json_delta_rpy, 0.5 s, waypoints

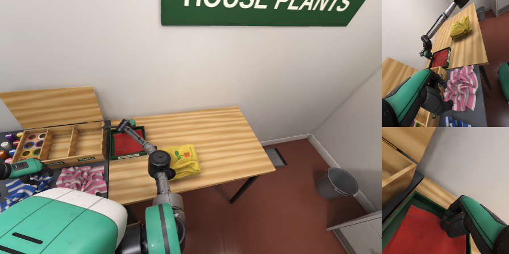R 738 -82 37, 5 0 -100, 99 -11 5, 0, tips 15 38 123, 17 53 123, 7 45 63, -10 43 56, -22 42 50. L 409 248 204, 1 0 -100, -51 86 0, 20, tips 15 -22 124, 15 -72 126, 6 -43 74, -10 -40 66, -22 -39 59. Base. Camera -29 -203 971, 60 -24 -76, -26 -96 10

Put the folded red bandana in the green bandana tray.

{"right": {"position": {"x": -2.9, "y": 0.3, "z": 1.5}, "grip": 0.04, "thumb": {"thumb_x": 0.1, "thumb_y": -8.0, "thumb_z": 2.2}, "index": {"index_x": -0.9, "index_y": 10.2, "index_z": 2.2}, "middle": {"middle_x": -1.0, "middle_y": -3.0, "middle_z": 8.3}, "ring": {"ring_x": 1.0, "ring_y": -4.2, "ring_z": 7.3}, "little": {"little_x": 0.9, "little_y": -2.2, "little_z": 8.1}}, "left": {"thumb": {"thumb_x": 0.1, "thumb_y": 0.1, "thumb_z": 0.0}, "index": {"index_x": -0.1, "index_y": -0.3, "index_z": -0.1}, "middle": {"middle_x": 0.1, "middle_y": 0.3, "middle_z": 0.3}, "ring": {"ring_x": -0.1, "ring_y": 0.0, "ring_z": 0.1}, "little": {"little_x": 0.6, "little_y": -0.2, "little_z": -0.2}}, "base": {"forward": 0.0, "left": -0.2, "turn_left": 0.0}}
